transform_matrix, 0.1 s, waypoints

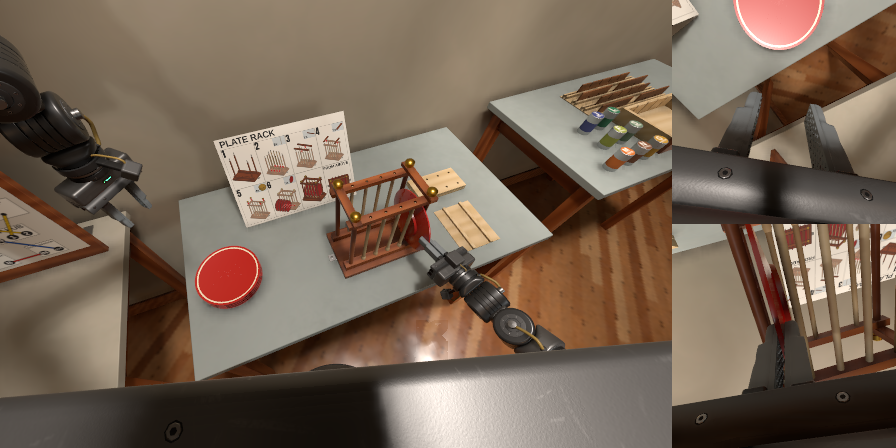R 483 -281 929, 89 45 -8, -45 89 1, 4. L 481 380 1132, 0 0 -100, -89 45 0, 40. Base. Head -4 56. Camera 121 -6 1579, 56 -4 -83, -8 -100 0
right matrix: -0.080 -0.452 0.888 0.483 -0.026 0.892 0.452 -0.281 -0.996 0.014 -0.083 0.929; gripper: 0.004
left matrix: -0.452 -0.892 0.004 0.481 -0.892 0.452 -0.003 0.380 0.001 -0.005 -1.000 1.132; gripper: 0.040
base: 0.000 0.000 0.000
head: -0.075 0.979

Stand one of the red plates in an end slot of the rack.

right matrix: -0.088 -0.451 0.888 0.508 -0.031 0.893 0.450 -0.271 -0.996 0.012 -0.093 0.919; gripper: 0.000
left matrix: -0.454 -0.891 0.004 0.481 -0.891 0.454 -0.004 0.380 0.002 -0.005 -1.000 1.132
head: -0.073 0.979
